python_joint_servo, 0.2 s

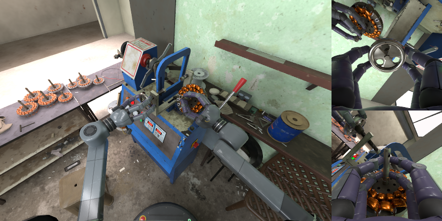R joints -15 43 -23 124 10 4 56, 611 -93 212, 76 65 5, 35 -48 81, 10, tips 22 -14 175, 22 15 175, -22 12 174, -22 -17 175. L joints -16 -4 10 112 -93 56 32, 600 106 201, 71 -71 1, 63 63 -45, 84, tips 23 52 176, 22 -51 176, -22 -47 176, -22 49 176. Torso joints 700. Camera 129 0 684, 65 1 -76, 2 -100 0
right.servo_j([-0.264, 0.753, -0.410, 2.169, 0.168, 0.078, 0.985])
right.gripper.move(0.010)
right.move_thumb(0.022, -0.014, 0.175)
right.move_index(0.022, 0.015, 0.175)
right.move_middle(-0.022, 0.012, 0.174)
right.move_ring(-0.022, -0.017, 0.175)
left.servo_j([-0.285, -0.063, 0.181, 1.946, -1.623, 0.981, 0.565])
left.gripper.move(0.084)
left.move_thumb(0.023, 0.052, 0.176)
left.move_index(0.022, -0.051, 0.176)
left.move_middle(-0.022, -0.047, 0.176)
left.move_ring(-0.022, 0.049, 0.176)
torso.move(0.700)

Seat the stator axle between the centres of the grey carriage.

right.servo_j([-0.238, 0.772, -0.421, 2.145, 0.109, 0.108, 0.915])
right.gripper.move(0.000)
right.move_thumb(0.022, 0.010, 0.163)
right.move_index(0.022, -0.020, 0.156)
right.move_middle(-0.022, -0.018, 0.158)
right.move_ring(-0.022, 0.019, 0.156)
left.servo_j([-0.290, -0.064, 0.184, 1.940, -1.618, 0.989, 0.998])
left.gripper.move(0.069)
left.move_thumb(0.022, 0.039, 0.175)
left.move_index(0.023, -0.031, 0.174)
left.move_middle(-0.021, -0.030, 0.174)
left.move_ring(-0.022, 0.031, 0.174)
